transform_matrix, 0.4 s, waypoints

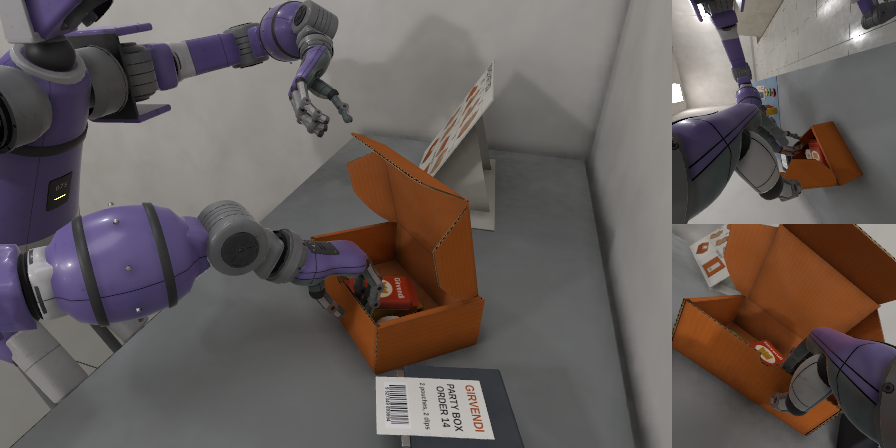R 626 -75 909, 22 22 -95, 67 68 31, 18, tips 15 28 124, 21 61 125, 4 61 125, -13 59 122. L 500 198 1080, 73 -29 -62, 44 89 11, 50, tips 15 -15 124, 21 -79 125, 4 -79 125, -13 -80 122. Base. Camera 794 -613 1336, -29 83 -47, 94 34 0
right matrix: -0.711 0.669 0.218 0.626 0.703 0.676 0.219 -0.075 -0.001 0.309 -0.951 0.909; gripper: 0.018; thumb: 0.015 0.028 0.124; index: 0.021 0.061 0.125; middle: 0.004 0.061 0.125; ring: -0.013 0.059 0.122
left matrix: -0.523 0.443 0.728 0.500 0.356 0.890 -0.286 0.198 -0.775 0.110 -0.623 1.080; gripper: 0.050; thumb: 0.015 -0.015 0.124; index: 0.021 -0.079 0.125; middle: 0.004 -0.079 0.125; ring: -0.013 -0.080 0.122
base: 0.000 0.000 0.000

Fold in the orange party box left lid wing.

right gripper: 0.005; thumb: 0.015 0.035 0.124; index: 0.021 0.053 0.125; middle: 0.004 0.053 0.125; ring: -0.013 0.051 0.122
left matrix: -0.523 0.443 0.728 0.500 0.356 0.890 -0.285 0.198 -0.774 0.110 -0.623 1.080; thumb: 0.015 -0.014 0.124; index: 0.021 -0.080 0.125
